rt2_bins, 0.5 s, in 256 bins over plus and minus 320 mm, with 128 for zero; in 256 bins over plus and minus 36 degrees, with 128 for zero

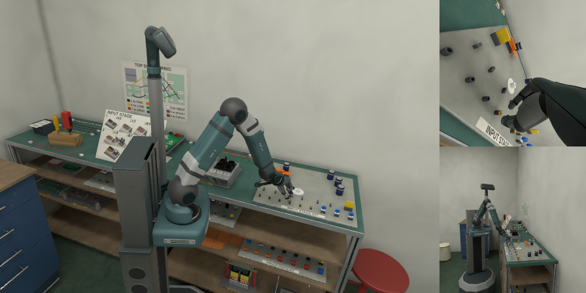R 539 254 51, 47 -19 -86, 49 87 7, 8, tips 15 30 125, 15 63 126, 7 43 74. Base. Camera 180 -843 867, 1 89 -45, 100 1 4

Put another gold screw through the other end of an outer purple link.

0 128 128 125 128 129 128 233 128 128 128 128 128 128 128 128 128 128 128 128
